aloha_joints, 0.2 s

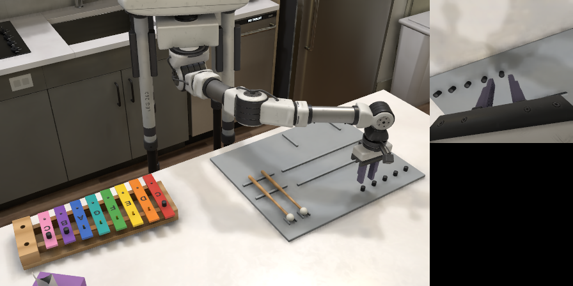R joints -19 99 -96 64 -80 89 64, 656 496 63, 1 -1 -100, 30 -95 1, 30. Torso joints 639. Base. Camera 1746 -129 1041, -80 11 -59, 14 99 0
[-0.323, 1.719, -1.674, 1.111, -1.404, 1.553, 1.122, 0.27, 0.639, 0.000, 0.000, 0.000]

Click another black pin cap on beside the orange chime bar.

[-0.321, 1.715, -1.676, 1.115, -1.407, 1.547, 1.125, 0.27, 0.639, 0.000, 0.000, 0.000]
